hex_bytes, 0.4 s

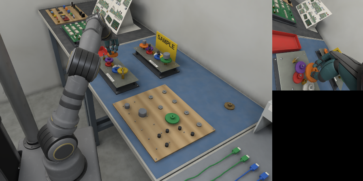R -110 559 971, 0 100 -1, 54 0 84, 12, tips 12 27 104, 20 50 106, 5 52 105. Base. Camera 669, 1 64 77, 100 -1 0

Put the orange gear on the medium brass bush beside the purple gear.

9F78478598007F57C6FFF800800800800800800800800800800800800
